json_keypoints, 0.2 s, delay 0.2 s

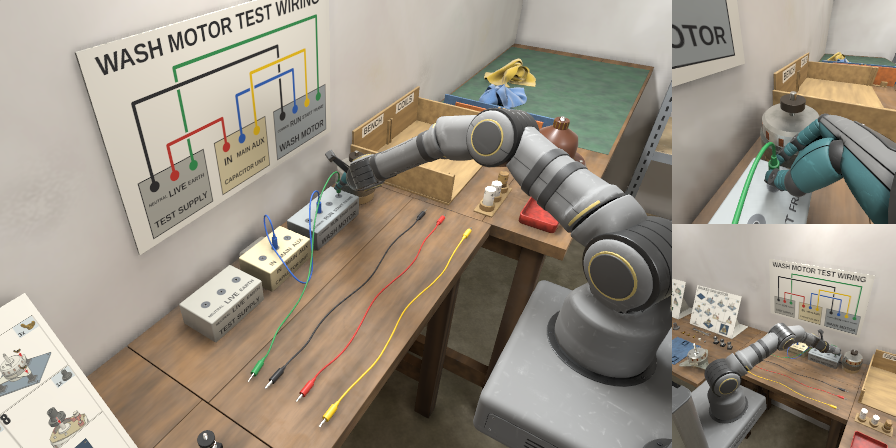R 689 -244 90, 68 1 -73, 0 -100 -1, 1, tips 13 28 104, 14 47 106, 6 37 57. Base. Camera 109 621 742, 46 -66 -60, -83 -56 0
{"arm": {"points": [608.0, -244.5, 178.6, 689.5, -232.9, 90.6, 689.4, -254.1, 90.3], "thumb": [12.8, 28.1, 104.4], "index": [14.2, 47.4, 106.1], "middle": [5.6, 36.5, 56.6]}, "base": [0.0, 0.0, 0.000]}

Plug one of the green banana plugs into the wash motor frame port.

{"arm": {"points": [608.9, -244.2, 164.3, 690.4, -233.2, 76.3, 690.4, -253.2, 76.0], "thumb": [14.9, 46.7, 97.9], "index": [16.9, 30.1, 99.1], "middle": [5.6, 38.0, 53.1]}}
